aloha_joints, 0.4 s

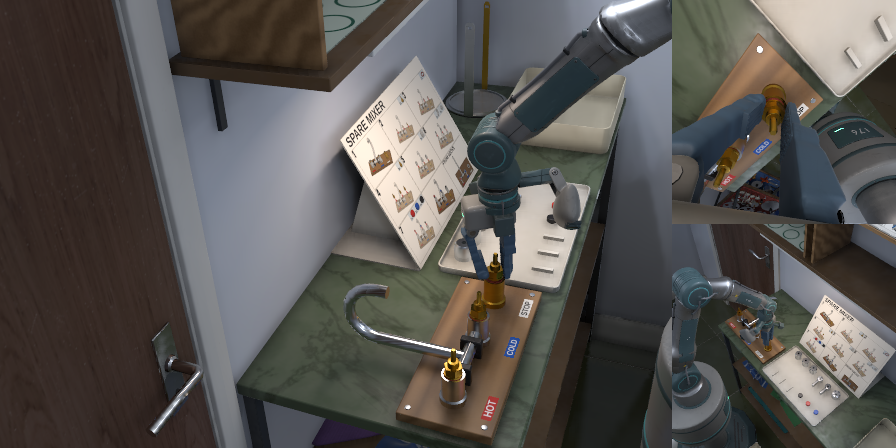R joints -29 17 122 -3 45 -115, 399 192 90, -4 -7 -100, -55 -83 8, 24. Torso joints 142. Base. Camera -363 1015 924, 70 -45 -55, -58 -81 -8
[-0.505, 0.294, 2.129, -0.056, 0.790, -2.015, 0.27, 0.142, 0.000, 0.000, 0.000]

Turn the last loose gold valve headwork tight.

[-0.494, 0.296, 2.128, 0.038, 0.786, -1.146, 0.00, 0.142, 0.000, 0.000, 0.000]
